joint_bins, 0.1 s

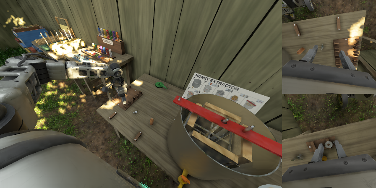R joints 43 81 -113 99 -126 25 55, 180 -451 22, 0 0 -100, 21 98 0, 38. L joints 71 63 -92 97 -101 73 3, 428 332 201, 0 0 -100, 54 84 0, 72. Torso joints 475. Base. Head 26 46. Camera 112 35 669, 62 31 -72, 44 -90 0

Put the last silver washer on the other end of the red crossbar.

128 128 128 128 128 128 128 0 128 128 128 128 128 128 128 166 128 128 128 128 128 128
